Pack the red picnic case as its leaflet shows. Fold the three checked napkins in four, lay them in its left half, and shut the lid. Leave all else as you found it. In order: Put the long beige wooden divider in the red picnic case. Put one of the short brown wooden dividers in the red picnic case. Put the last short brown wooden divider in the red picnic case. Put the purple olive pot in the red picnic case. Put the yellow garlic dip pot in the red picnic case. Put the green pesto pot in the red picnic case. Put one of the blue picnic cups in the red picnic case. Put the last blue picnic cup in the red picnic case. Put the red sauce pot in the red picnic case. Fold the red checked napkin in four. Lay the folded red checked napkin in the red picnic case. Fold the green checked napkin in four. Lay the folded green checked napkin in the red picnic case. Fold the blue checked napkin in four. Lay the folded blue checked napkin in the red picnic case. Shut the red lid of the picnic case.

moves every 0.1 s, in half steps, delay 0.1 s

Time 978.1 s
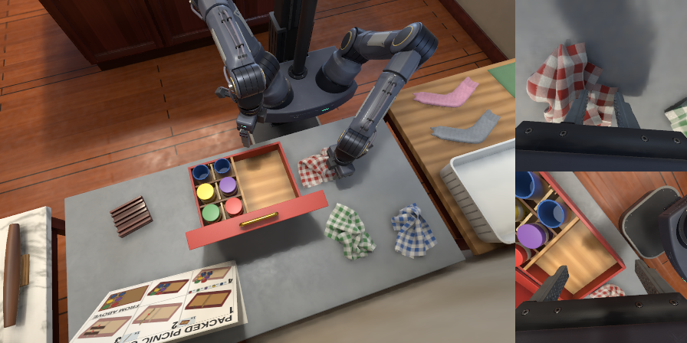C567 R495680361501600500531499595100e466614434 L569727343500600501530500404037e609634402

L503510502
L502510504
hold
hold
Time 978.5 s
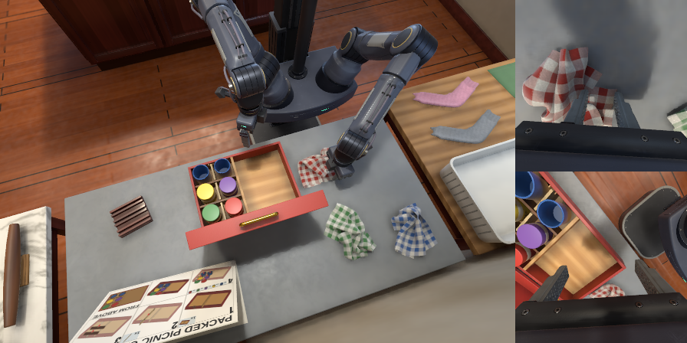C567 R495680361501600501531499595100e466614434 L570728343500600501530501404037e609635401

hold
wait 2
R503498502 L503498502
L504498501
R503498502
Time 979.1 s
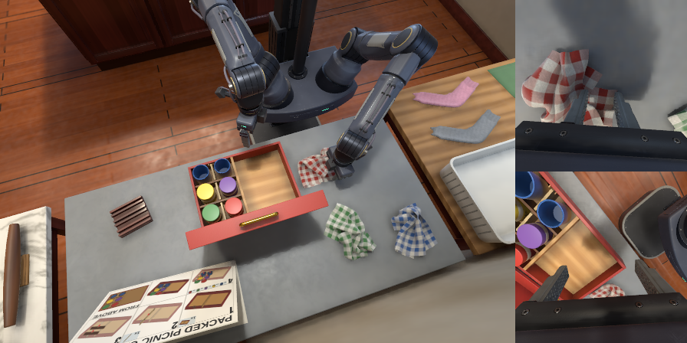C567 R495680361501600500531499595100e466614434 L570728344500600500530500404037e609634401

L502498501
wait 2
L502500504500500500496
L501502506
L501504506
L500504503
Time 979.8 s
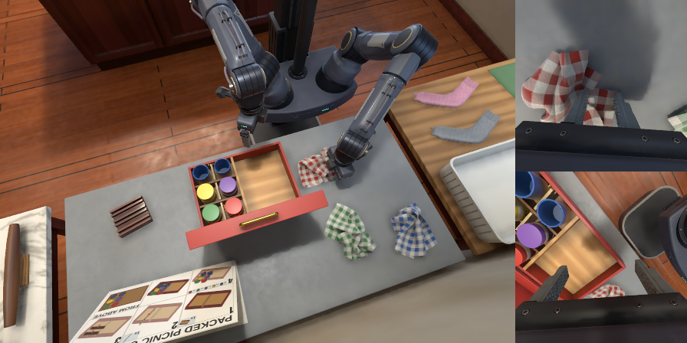C567 R495680361501600500531499595100e466614434 L570729344500600501530501404037e609634401

L500506503
L502506501
hold
hold
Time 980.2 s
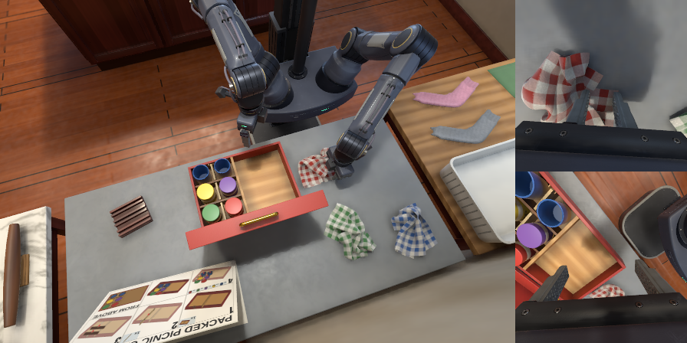C567 R495680361501600500531499595100e466614434 L570729344500600501530501404034e609635401

hold
hold
L500504503497500500494
L501504506
L499504507498500499490
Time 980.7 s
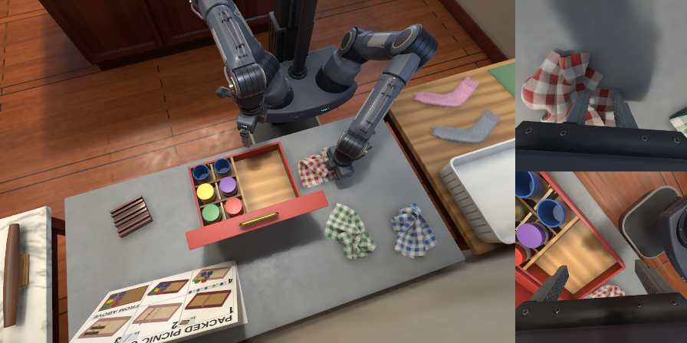C567 R495680361501600501531499595100e466614434 L570729344500600500530500404033e610634401

L498506509
L498504509500500500490
L501504508500500500495
L499504507500500500492
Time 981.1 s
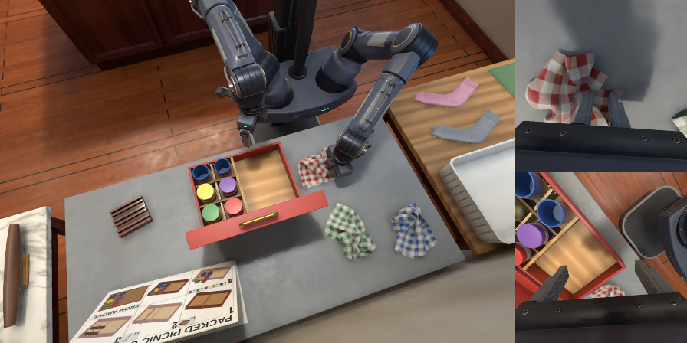C567 R495680361501600500531499595100e466614434 L569729345500600501530501405018e609634402

L499504507
L499504507497500500496
L500504510
hold
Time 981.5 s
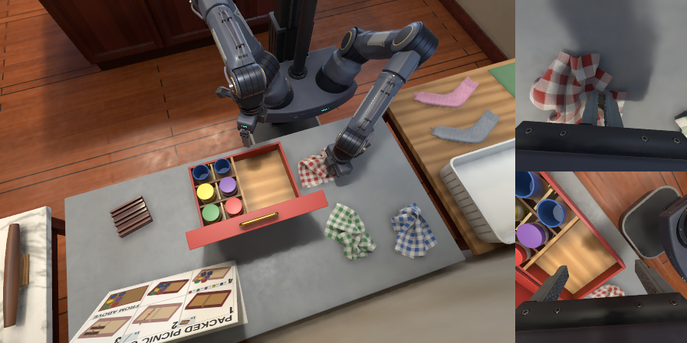C567 R495680361501600501531499595100e466614434 L569729346500600500530500405008e610633402

L500504510
L498504509500500500492
L499504507
hold
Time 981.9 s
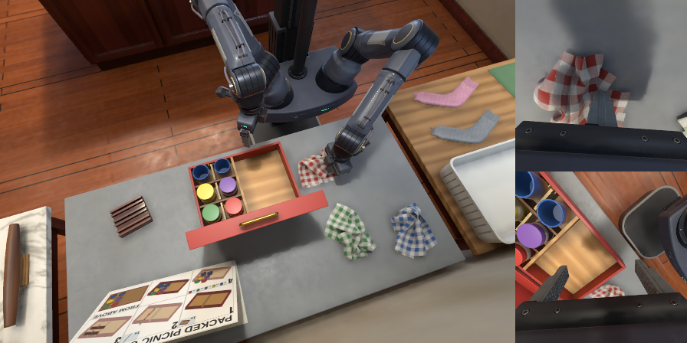C567 R495680361501600500531499595100e466614434 L569729347500600500530500405000e609633403

hold
hold
L500506503
hold
hold
L500504503
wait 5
L500500503
L502496501500502500536
L503490500503502500500
L502486497504502501500
L502490497503504502500
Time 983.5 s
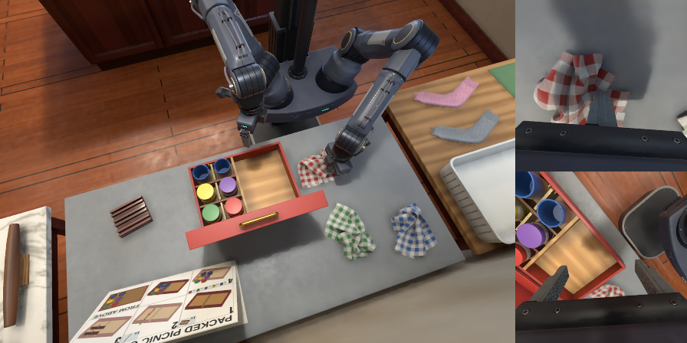C567 R495680361501600501531499595100e466614434 L569728347500600501529501404000e610633403

L504496495504506501500
L502498494506508502500
L502498494508508503500
L504498495508506503500
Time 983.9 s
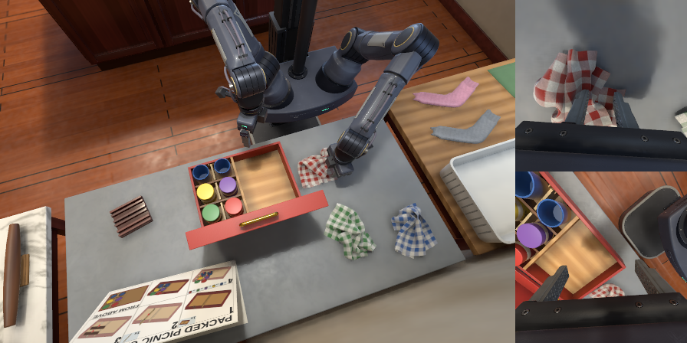C567 R495680361501600500531499595100e466614434 L569727346498600505524506403036e610635401

L504500495506506502500
L502502497504506501500
L502504497503504502500
L503508500
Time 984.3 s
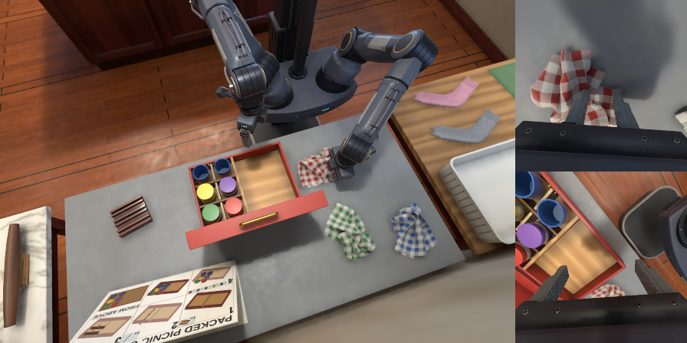C567 R495680361501600500531499595100e466614434 L570727344497599510520510402036e611638399

L502508501
hold
hold
hold
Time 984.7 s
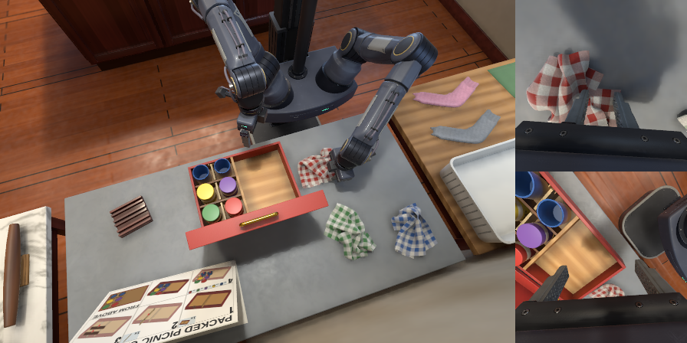C567 R495680361501600500531499595100e466614434 L570729344497599510519511402036e611638398

hold
L500502503
L500504503
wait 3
L500504503
hold
L500506503500502500494
L501506506
L499504507502500501490
L500504510
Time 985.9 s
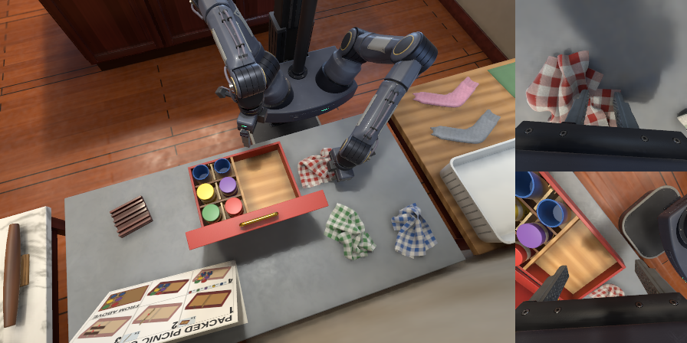C567 R495680361501600500531499595100e466614434 L570729344497600509519510402036e611638398

L499506512503500500490
L500504510501500498494
L500504510502500501490
L500506510502500501500
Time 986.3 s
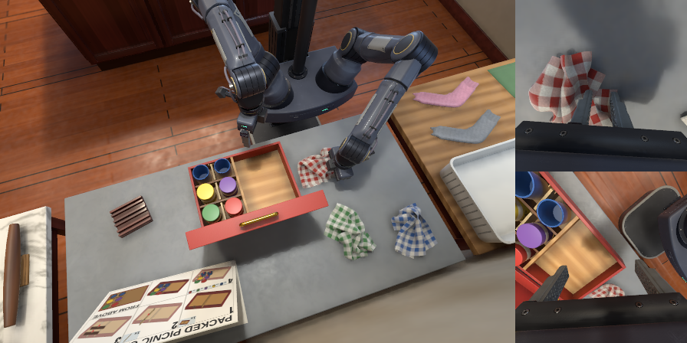C567 R495680361501600501531499595100e466614434 L569729345497599510519510402026e611637399

L500506510502500501490
L500504510500500500493
L501504511501500498492
L500504513
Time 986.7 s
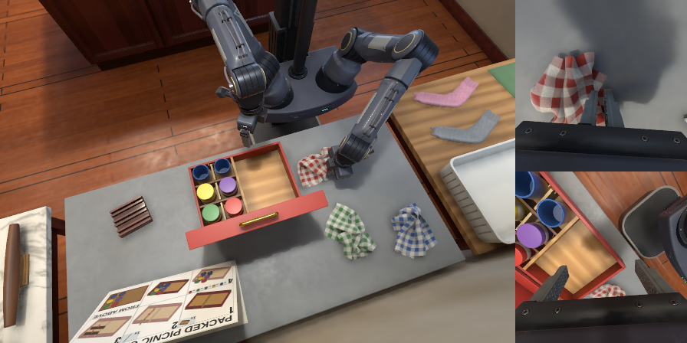C567 R495680361501600501531499595100e466614434 L569729347497600509519510402006e611637399

L500504510502500501495
hold
L501504506
hold
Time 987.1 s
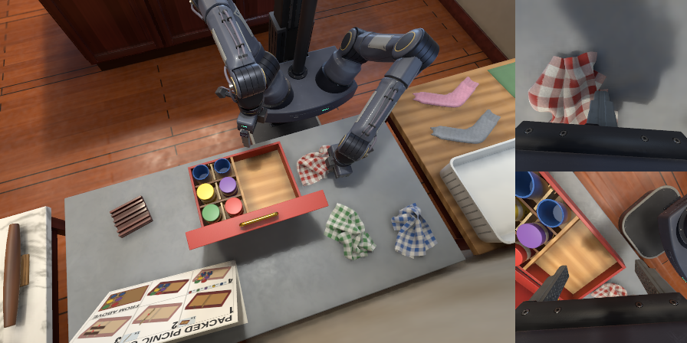C567 R495680361501600500531499595100e466614434 L569729348497599510519510402000e611637400

hold
L502506504
hold
hold
L502504504
hold
hold
hold
L502506504
hold
hold
hold
L502504504
hold
hold
L502506504
hold
hold
L502504504
hold
hold
L502506504
hold
hold
hold
L502504504
hold
hold
L502506504
hold
hold
L502504504
hold
hold
L502506504
hold
hold
hold
L502504504
hold
hold
L500506503
hold
hold
L502504504
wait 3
L502506504
hold
hold
L500504503
hold
L502506504
hold
hold
L502500504500500500500
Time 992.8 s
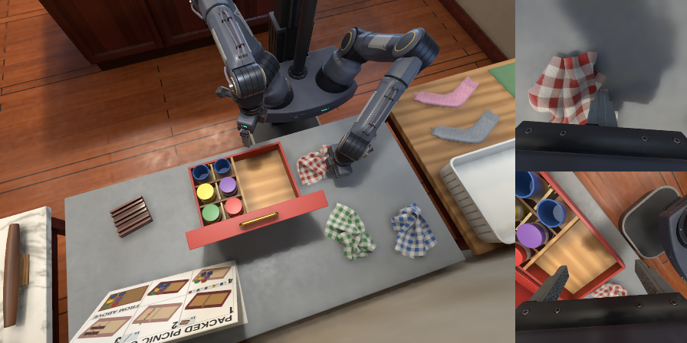C567 R495680361501600500531499595100e466614434 L569729348497599510519510402000e611636400

L503494502498500499500
L502484501494498498500
L502472501491496498500
L506468502490496497500
L509468505490496497540
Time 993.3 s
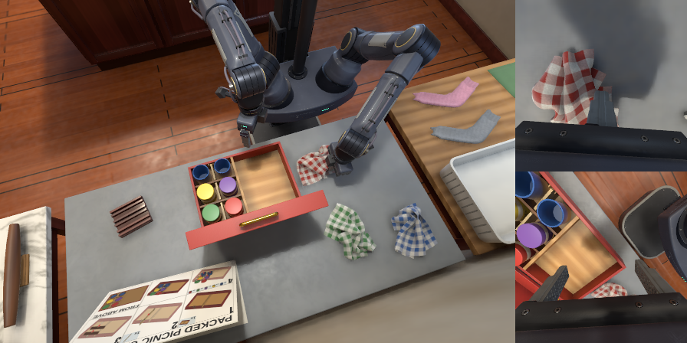C567 R495680361501600501531499595100e466614434 L569725348498600505521506402000e611632403

L511474509492496497540
L514482511496496499540
L518488516497496500540
L522492520500496500539
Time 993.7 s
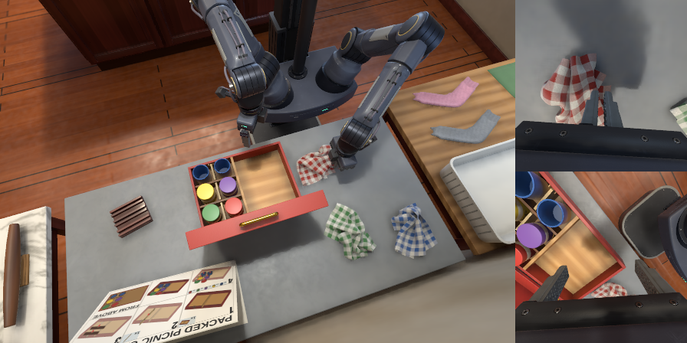C567 R495680361501600501531499595100e466614434 L572721350500600500524501403022e613628408

L521496522500496500500
L521498522500496500500
L521496522500496500500
L522496520500496500500
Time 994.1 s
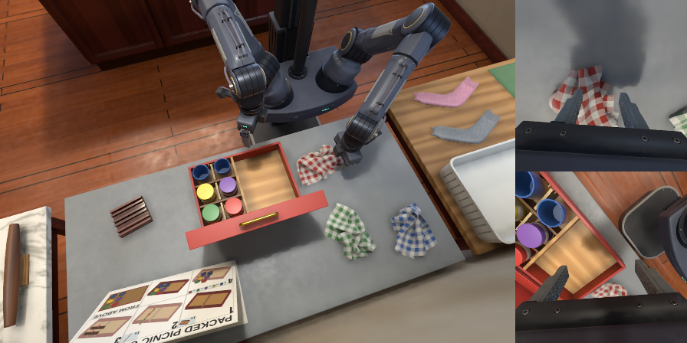C567 R495680361501600501531499595100e466614434 L576720354500600500527500404053e616625412

L519502518
L516508515500498500500
L511514511500498500500
L508518509
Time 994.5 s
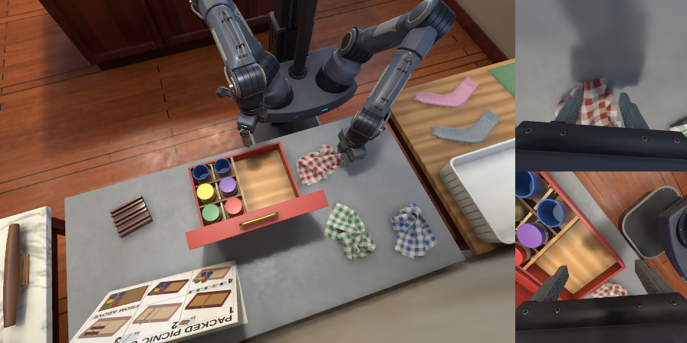C567 R495680361501600501531499595100e466614434 L580721357500600500529500404053e618624414

L503524505
L503528502
L503526502
L502520501
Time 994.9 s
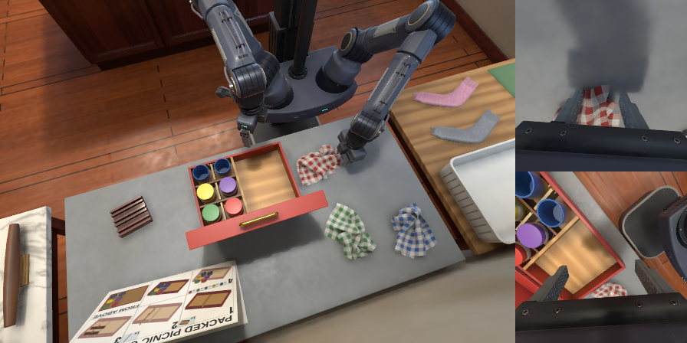C567 R495680361501600500531499595100e466614434 L581727358500600500529500404053e618626412

L500514503
L500510503
hold
hold
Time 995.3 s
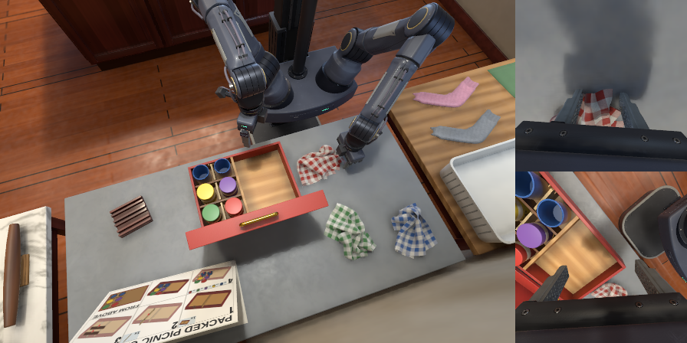C567 R495680361501600500531499595100e466614434 L581729358500600500529501404053e618627411

L499502504500500500493
L499502507500500500486
L499500512
L500500510498498499488
L498502509
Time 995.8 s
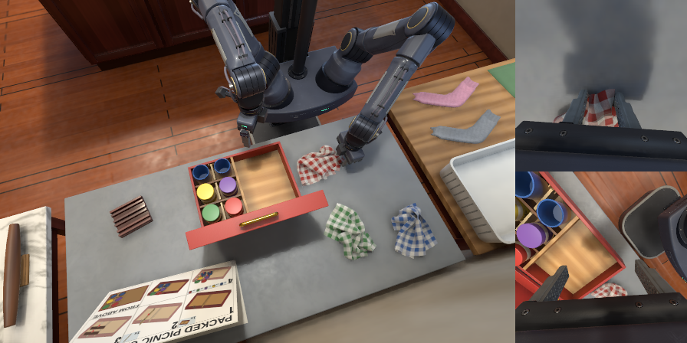C567 R495680361501600500531499595100e466614434 L580729359500600501529501404034e618626412

L498502509500500500492
L499502512
L500502510500500500493
L499502512
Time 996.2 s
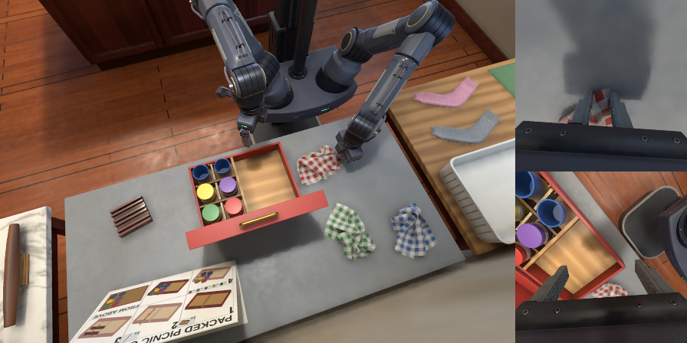C567 R495680361501600500531499595100e466614434 L580729361500600501530501405019e618626412

L498502509498500499494
L497502510
L500502510500500500495
L500502510
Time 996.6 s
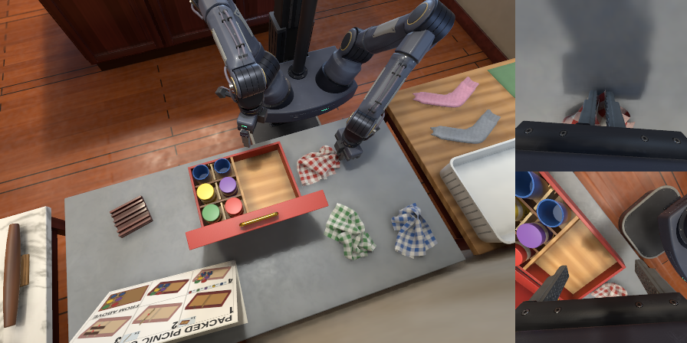C567 R495680361501600500531499595100e466614434 L579729362500600500530500405006e618625413

L500502510500500500495
L500502510
L499502507
hold
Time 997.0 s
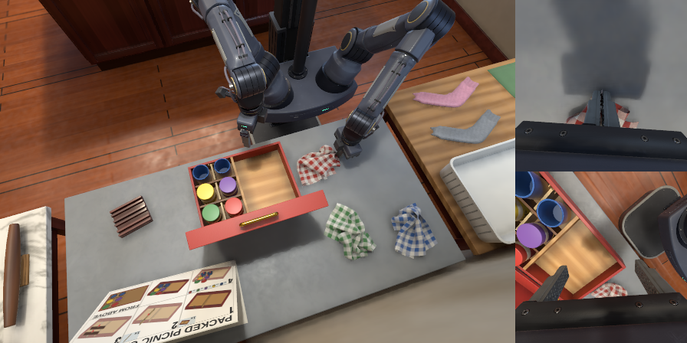C567 R495680361501600501531499595100e466614434 L579729363500600500530500405002e618624414

hold
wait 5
L500496503
L500490503
L500480500
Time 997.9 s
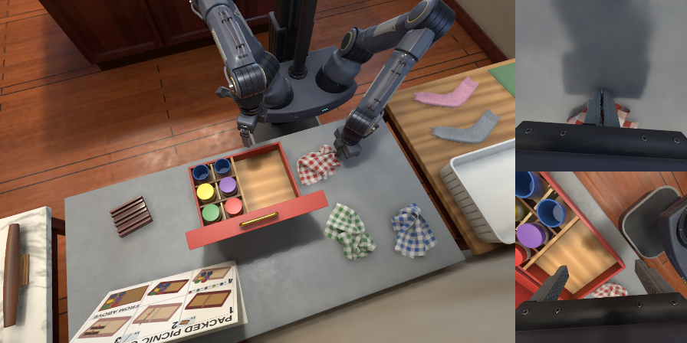C567 R495680361501600501531499595100e466614434 L579729364500600500530500405002e618624414

L498472499
L497460498
L494448498499500504500
L491440495498500509500
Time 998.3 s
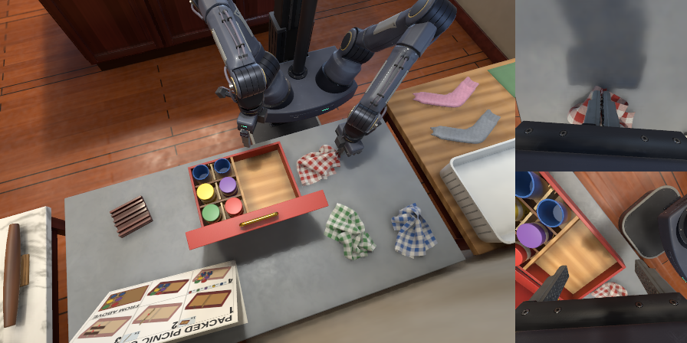C567 R495680361501600501531499595100e466614434 L578720363499600500530500404002e618622418

L489432494497500510500
L485422490496500515500
L482418491495500516500
L482414491495500516500
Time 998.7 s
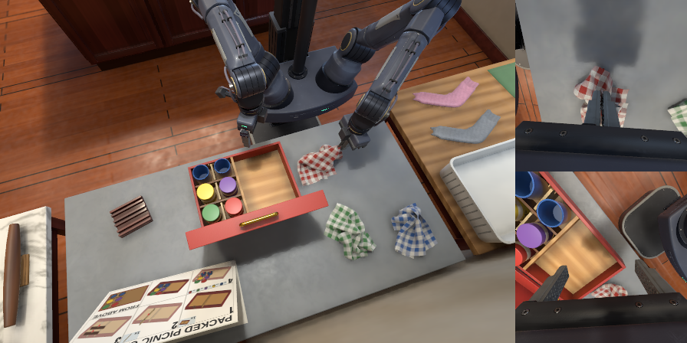C567 R495680361501600501531499595100e466614434 L575704361489599497530500405002e622619424

L479412491495500516500
L480414490495500519500
L480414490495500519500
L480412490494500518500
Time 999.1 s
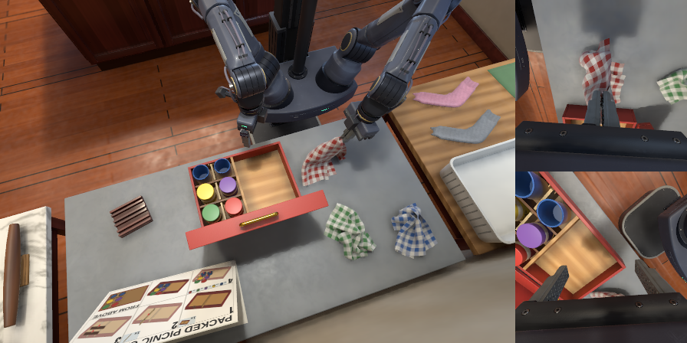C567 R495680361501600501531499595100e466614434 L570686358476597493530501405002e624617429

L477412490494500518500
L473414489494500521500
L470416489494500521500
L467416490493500522500
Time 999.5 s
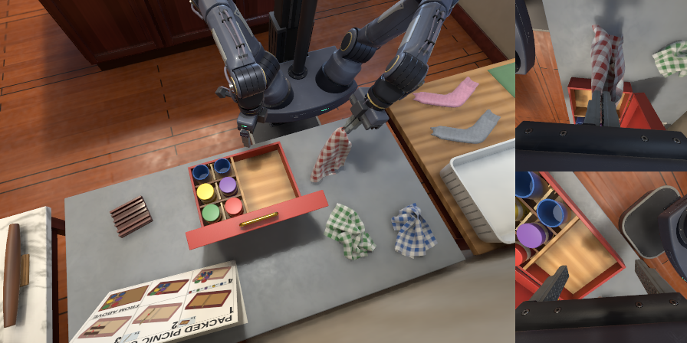C567 R495680361501600500531499595100e466614434 L565667355463592488530500405002e624616431

L465416490494500523500
L464416487494500523500
L464414487491500524500
L465416490491500524500
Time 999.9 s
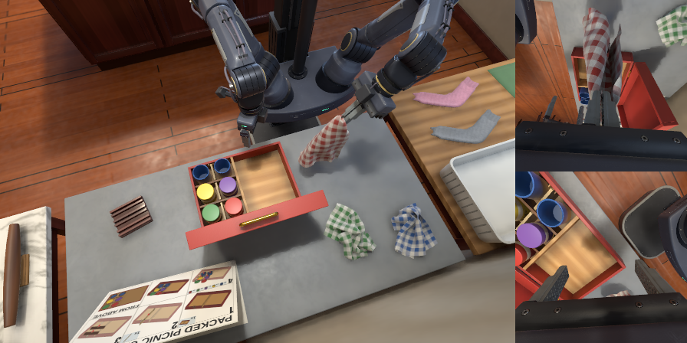C567 R495680361501600500531499595100e466614434 L557649352448584484530500404002e623616430

L465418490494500523500
L467424490494500521500
L473436492494500518500
L481454495494500513500
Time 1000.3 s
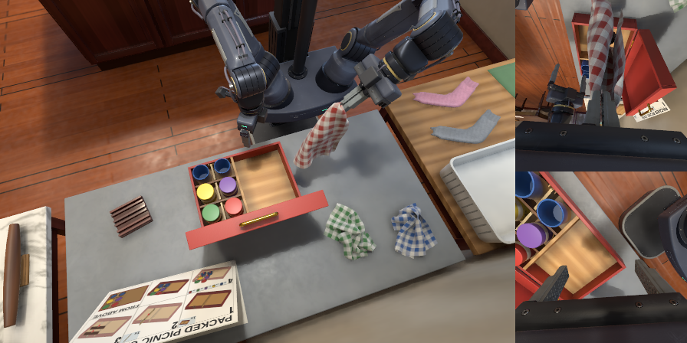C567 R495680361501600500531499595100e466614434 L550633350436574481529500404002e621617427

L488470499497500510500
L494484501
hold
hold
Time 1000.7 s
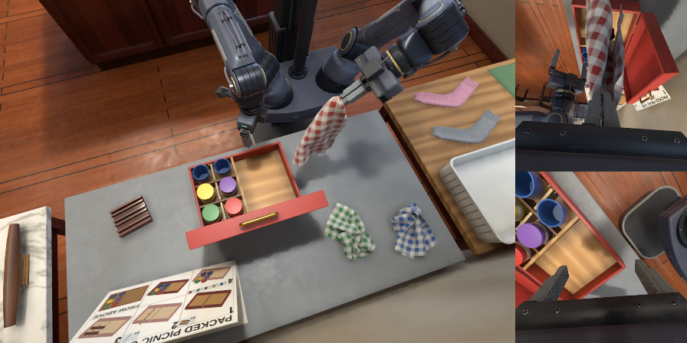C567 R495680361501600500531499595100e466614434 L548629349432571480529501404002e620617426

hold
hold
hold
hold
